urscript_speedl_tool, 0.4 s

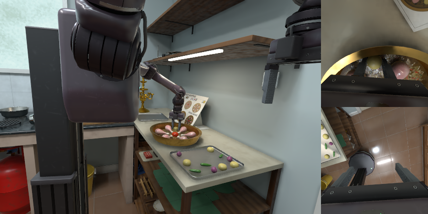R 255 36 298, 0 100 0, 16 0 -99, 110. L 137 379 1170, -1 100 0, 90 0 -43, 39. Base. Camera 410, 1 19 98, 100 -5 0

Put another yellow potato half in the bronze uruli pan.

speedl(in_tool([0.000, 0.000, 0.000, 0.00, 0.00, 0.00]), a=5) # right
rq_move(0) # right
speedl(in_tool([0.001, 0.000, 0.001, 0.00, 0.00, 0.00]), a=5) # left
rq_move(148) # left
set_base([0.000, 0.000, 0.000])
